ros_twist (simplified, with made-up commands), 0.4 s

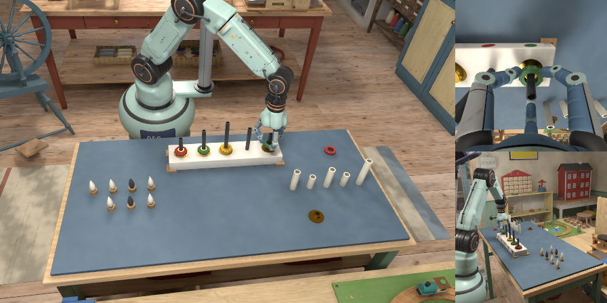R 298 399 82, 1 1 -100, 51 86 2, 37, tips 0 -26 146, 23 14 146, -23 13 146. Base. Camera 1187 59 913, -71 15 -69, 15 99 6

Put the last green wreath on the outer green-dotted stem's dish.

twist: {linear: {x: 0.000, y: 0.000, z: -0.021}, angular: {x: 0.00, y: 0.00, z: 0.00}}
gripper: {position: 0.022}
thumb: {thumb_x: 0.000, thumb_y: 0.000, thumb_z: 0.000}
index: {index_x: 0.000, index_y: 0.000, index_z: 0.000}
middle: {middle_x: 0.000, middle_y: 0.000, middle_z: 0.000}
cmd_vel: {linear: {x: 0.000, y: 0.000}, angular: {z: 0.000}}
